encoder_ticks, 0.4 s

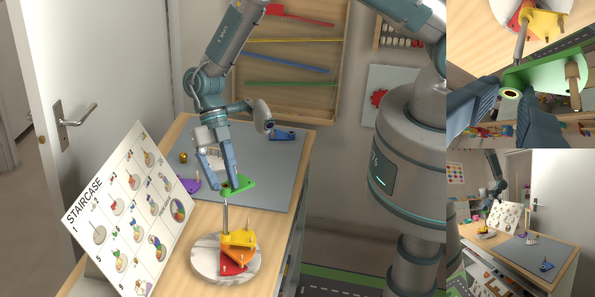R joints 13 54 99 -138 -56 33, 538 25 241, -16 61 -78, -98 -20 4, 25. Torso joints 391. Base. Camera 711 1055 1044, -12 -82 -56, -99 15 -1
2196,2657,3173,479,1407,2425,25,391,0,0,2048

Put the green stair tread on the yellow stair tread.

2195,2683,3165,491,1424,2405,0,391,0,0,2048
